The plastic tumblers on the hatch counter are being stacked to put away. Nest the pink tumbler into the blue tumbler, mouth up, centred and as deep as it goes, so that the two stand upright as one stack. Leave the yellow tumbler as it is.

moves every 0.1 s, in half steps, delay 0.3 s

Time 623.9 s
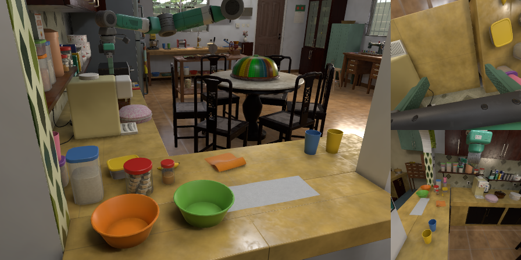C522 R401564589500600500530500405110e460513651

hold
R503502495499490504500
R508508485496474507500
R515514473492454515500
R519520464489436520500
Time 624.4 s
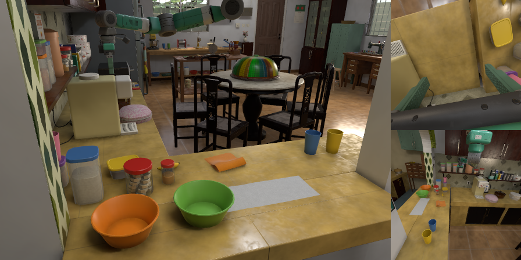C522 R401564589499600500531500405110e460514652

R525524457489424526500e511528538
R525526455490420531500e511526538
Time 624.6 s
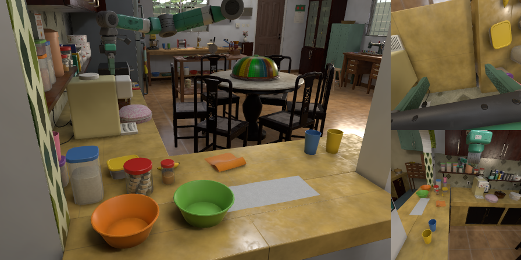C522 R402566586494600496548500412110e461515653

R526526451494418534500e510524533
R526526451498420534500e512524528
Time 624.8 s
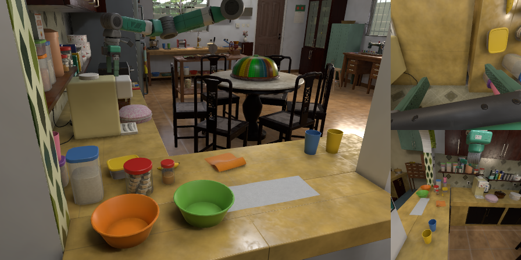C522 R404568583489599492563501423110e462518657

R526526451501420537500e510520525
R528528453503422540500e510516525
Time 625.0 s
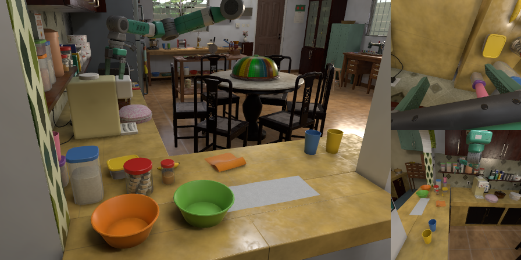C522 R407570578481597486581507442110e463520660

R527530455507424541500
R528530453508426543500
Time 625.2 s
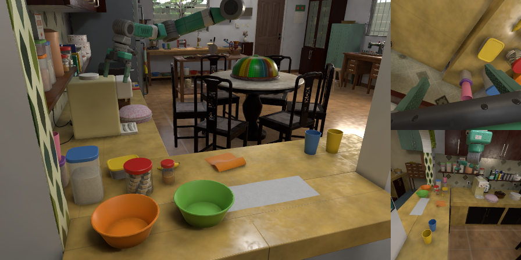C522 R409572574474595480592518465110e464522662

R526530451511428546500
R526530453513430548500
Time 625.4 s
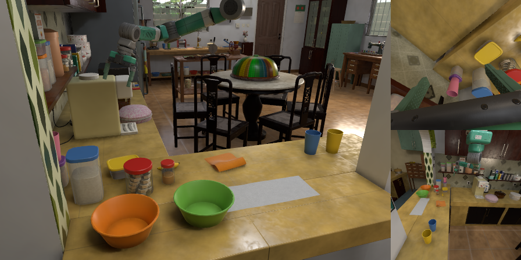C522 R412575569467591475595531489110e465523664

R528532453516430551500e500498502
R527534455518434552500e497494495
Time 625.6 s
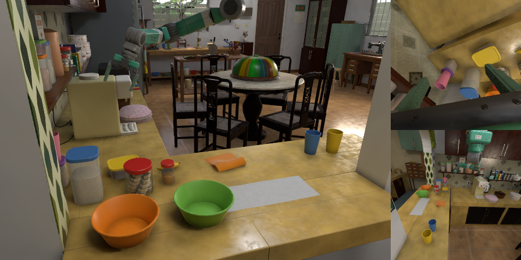C522 R414578565461587469589544512110e465525665

R527534455522436555500
R528536453523438557500
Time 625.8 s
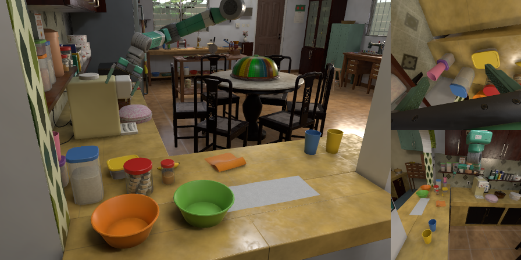C522 R417581560455581464575557534110e465525665

R530538454527442558500
R528538453529444560500
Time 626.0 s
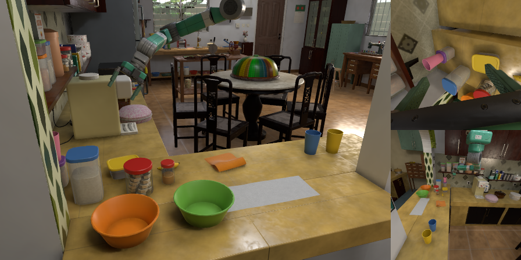C522 R419584556449576459555565552110e465524664

R528538453530448561500
R529540456532450563500
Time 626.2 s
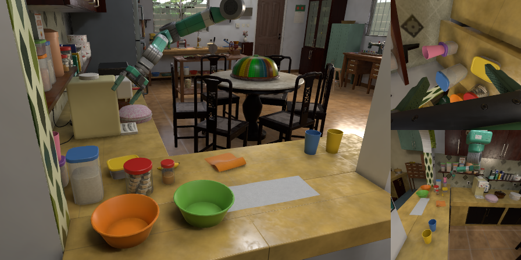C522 R422588552444569454530568567110e465524661

R530542454533454566500
R529542456535456568500
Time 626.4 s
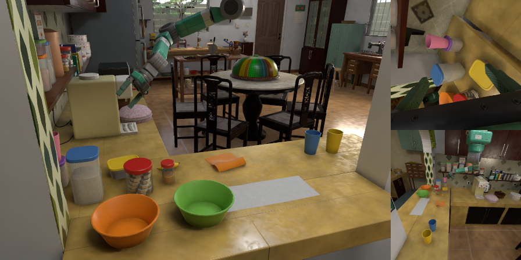C522 R424592547439562451504565576110e464525658

R530542454537460569500
R529542456539464569500
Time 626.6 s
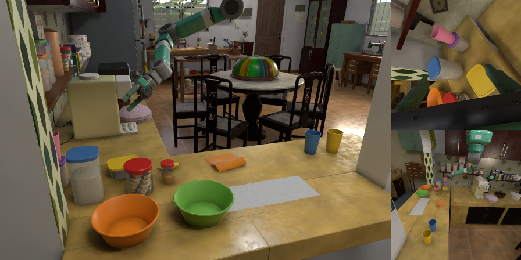C522 R427595543435554447479555581110e465527653

R526538461536470562500
R525532467530476553500e515512430
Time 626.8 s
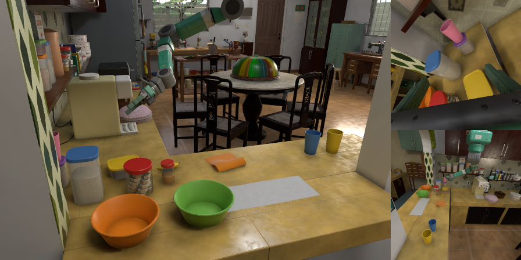C522 R431600538430543443453532582110e466529646

R515520479518486535500
R509510488508494516500
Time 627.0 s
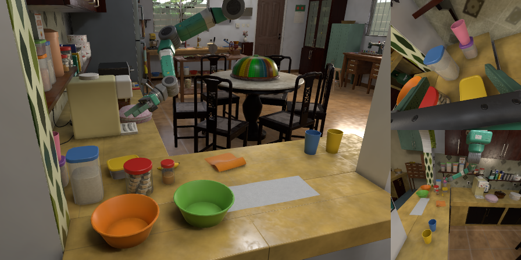C522 R433603535428537441443516580110e467530639

R500504498503498505500
hold
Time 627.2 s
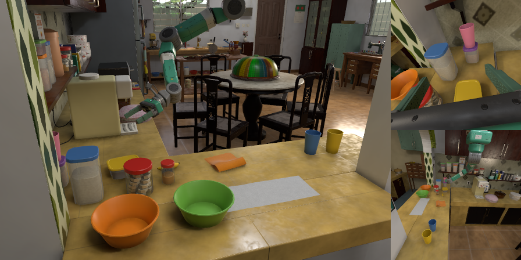C522 R434605532427531439437502577110e468531634

R498500501500500500500
B501500500
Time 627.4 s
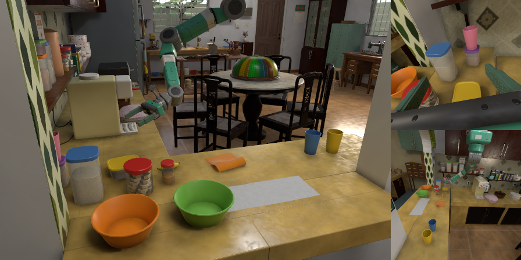C522 R435606532427531439436500577110e469531633

B508500500
B521500500
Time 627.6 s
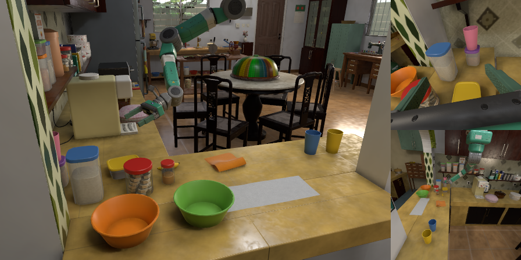C522 R435606532427531439436500577110e469531633

B536500500
B548500500
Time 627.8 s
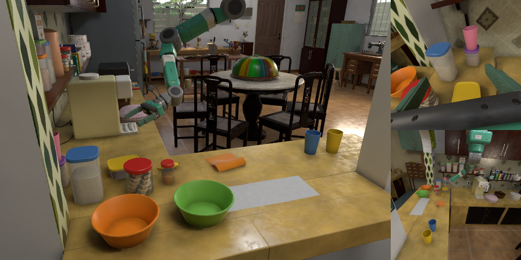C522 R433606532427531439436500577110e468531633

B557500500
B563500501
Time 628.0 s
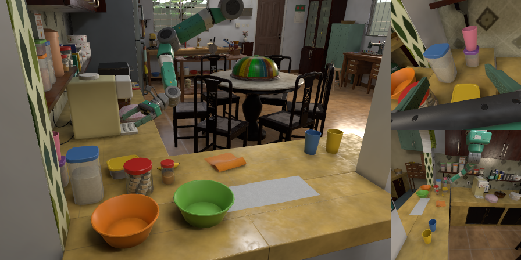C522 R428606530427531439436500577110e462531631

B565500501
B563499501
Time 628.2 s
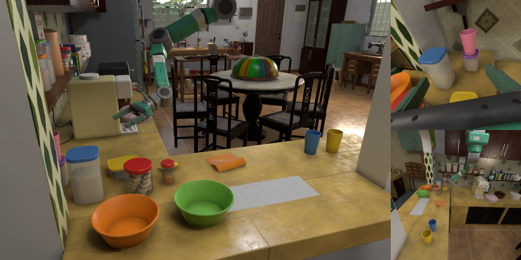C522 R414606526427531439436500577110e451531627

R502500500 B558499500
B550500500
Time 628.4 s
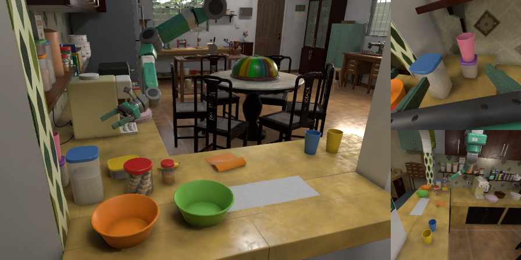C522 R404606522427531439436500577110e438531623

B539501500
B524500500
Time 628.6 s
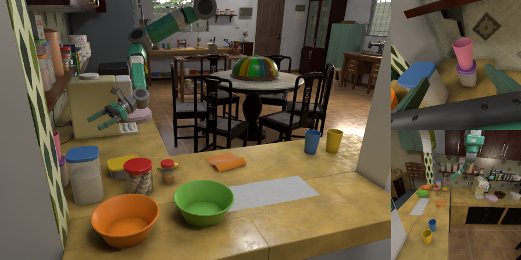C522 R389606518427531439436500577110e426531620

B511499500
hold
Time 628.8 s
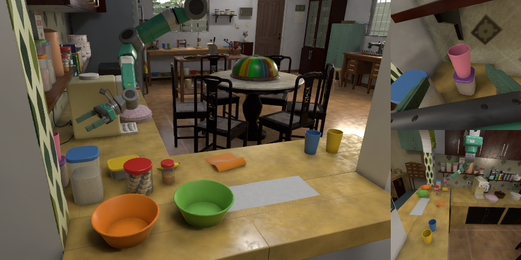C522 R382606515427531439436500577110e418531617

hold
hold
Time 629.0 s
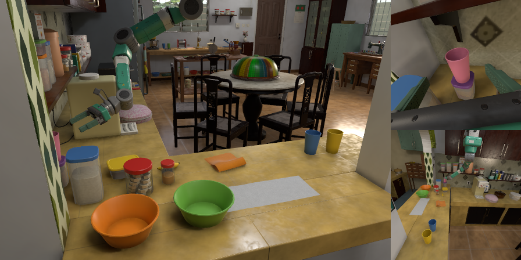C522 R381606515427531439436500577110e415531616

hold
hold
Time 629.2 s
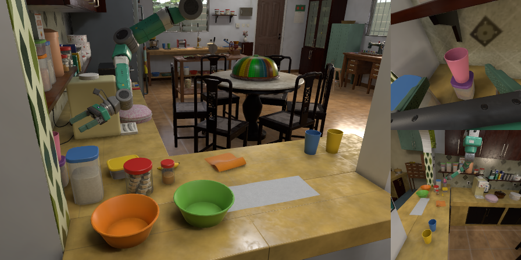C522 R381606515427531439436500577110e415531616

R481506487500500500494
R460512472
R433518453
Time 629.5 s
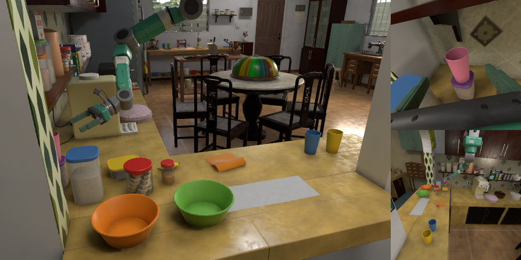C522 R381606515427531439436500577110e415531616

R423522444500500500488
R422520442
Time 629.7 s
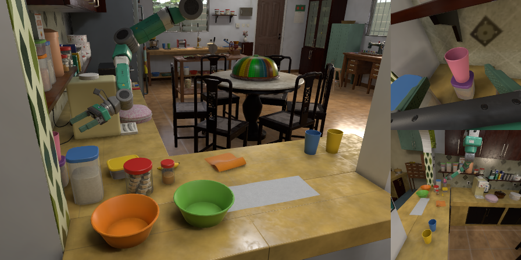C522 R379607514427531439436500577104e416532614

R431514446
R443508457
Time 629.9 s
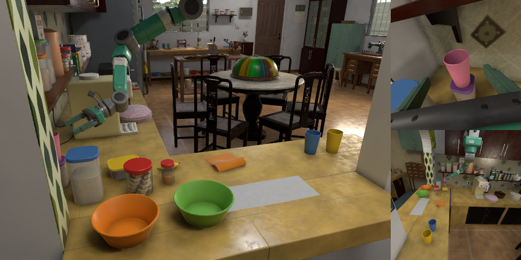C522 R373608510427530439436500577094e418534609

R457502465
R476500482
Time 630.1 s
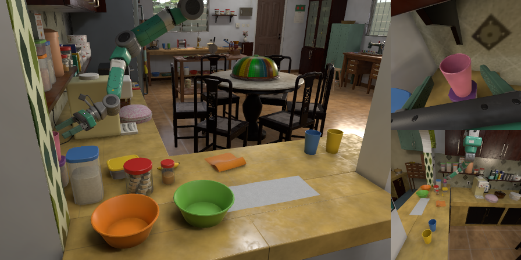C522 R366610504427530439436500577092e422536602

hold
hold
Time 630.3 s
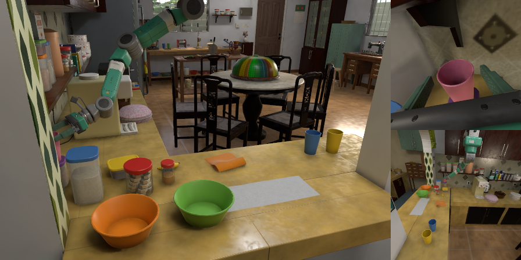C522 R360611500427530439436500577092e425537597

R500500500500500500469
hold
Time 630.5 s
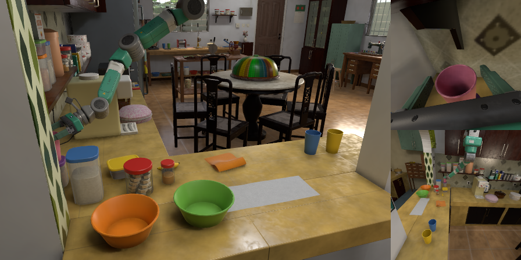C522 R358611498427530439436500577092e426537596

hold
hold
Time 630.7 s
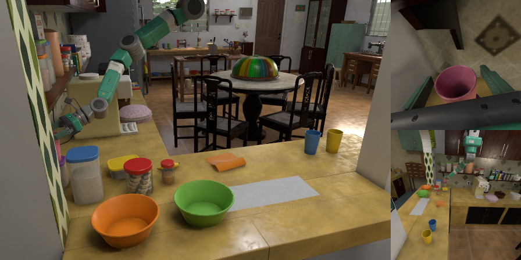C522 R358611498427531439436500577092e426537596

hold
hold
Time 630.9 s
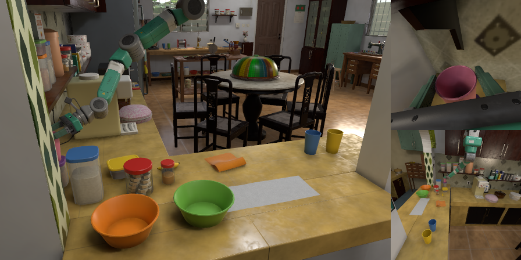C522 R358611498427530439436500577068e426537596

R505484503
R516468510
R539462532e451460558
R566470551500496500500e449462574
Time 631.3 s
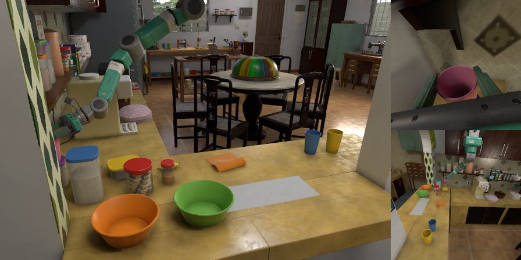C522 R358611498427530439436500577068e425537596

R590478559500490500500
R603480558500484500500
